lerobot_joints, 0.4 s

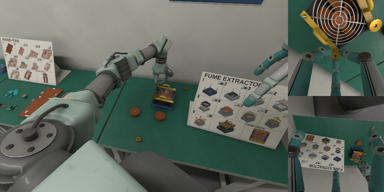R joints 117 20 -85 92 -109 128 121, 449 -56 433, 0 0 -100, 0 100 0, 142, tips 0 -82 147, 71 41 147, -71 41 147. L joints 74 32 -64 47 -149 113 166, 637 363 115, 0 0 -100, -98 -20 0, 19, tips 0 16 146, 16 -9 146, -15 -10 146. Torso joints 389. Base. Head 38 46. Camera 91 51 645, 54 43 -72, 62 -79 0
{"right_j1.pos": 117.3, "right_j2.pos": 19.8, "right_j3.pos": -84.9, "right_j4.pos": 92.2, "right_j5.pos": -109.3, "right_j6.pos": 128.4, "right_j7.pos": 120.8, "right_grip.pos": 100, "right_thumb_x.pos": 0.0, "right_thumb_y.pos": -81.8, "right_thumb_z.pos": 146.7, "right_index_x.pos": 70.7, "right_index_y.pos": 40.8, "right_index_z.pos": 146.7, "right_middle_x.pos": -70.7, "right_middle_y.pos": 40.8, "right_middle_z.pos": 146.7, "left_j1.pos": 73.5, "left_j2.pos": 32.2, "left_j3.pos": -64.1, "left_j4.pos": 47.2, "left_j5.pos": -148.9, "left_j6.pos": 113.0, "left_j7.pos": 166.0, "left_grip.pos": 14, "left_thumb_x.pos": 0.0, "left_thumb_y.pos": 16.5, "left_thumb_z.pos": 146.1, "left_index_x.pos": 16.3, "left_index_y.pos": -9.4, "left_index_z.pos": 146.5, "left_middle_x.pos": -15.0, "left_middle_y.pos": -9.6, "left_middle_z.pos": 146.2, "t1.pos": 389.3, "forward.pos": 0.0, "left.pos": 0.0, "turn_left.pos": 0.0, "pan.pos": 38.0, "tilt.pos": 46.1}

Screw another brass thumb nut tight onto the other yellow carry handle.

{"right_j1.pos": 117.3, "right_j2.pos": 19.8, "right_j3.pos": -84.9, "right_j4.pos": 92.2, "right_j5.pos": -109.3, "right_j6.pos": 128.4, "right_j7.pos": 120.8, "right_grip.pos": 100, "right_thumb_x.pos": 0.0, "right_thumb_y.pos": -81.8, "right_thumb_z.pos": 146.7, "right_index_x.pos": 70.7, "right_index_y.pos": 40.8, "right_index_z.pos": 146.8, "right_middle_x.pos": -70.7, "right_middle_y.pos": 40.8, "right_middle_z.pos": 146.8, "left_j1.pos": 72.6, "left_j2.pos": 32.2, "left_j3.pos": -63.7, "left_j4.pos": 47.3, "left_j5.pos": -149.0, "left_j6.pos": 111.9, "left_j7.pos": 166.8, "left_grip.pos": 3, "left_thumb_x.pos": 0.0, "left_thumb_y.pos": 11.3, "left_thumb_z.pos": 144.0, "left_index_x.pos": 8.3, "left_index_y.pos": -7.4, "left_index_z.pos": 143.5, "left_middle_x.pos": -6.9, "left_middle_y.pos": -5.2, "left_middle_z.pos": 142.3, "t1.pos": 389.3, "forward.pos": 0.1, "left.pos": -0.1, "turn_left.pos": 0.0, "pan.pos": 38.0, "tilt.pos": 46.1}
